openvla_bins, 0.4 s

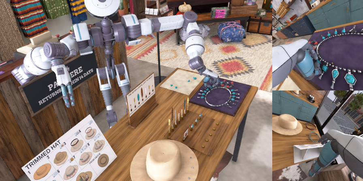R -348 27 1231, 10 82 56, 27 52 -81, 119, tips 21 -14 152, 30 130 154, 6 130 155. L 587 -27 1807, 14 83 54, -98 17 -1, 3, tips 24 -41 133, 27 -72 135, 9 -55 85. Base. Camera 1067, -10 -82 -56

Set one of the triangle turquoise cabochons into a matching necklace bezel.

128 128 128 128 128 128 255 128 128 128 128 128 128 128 128 128 128 126 127 128 128 128 13 129 130 128 128 125 128 128 128 129 128 128 128
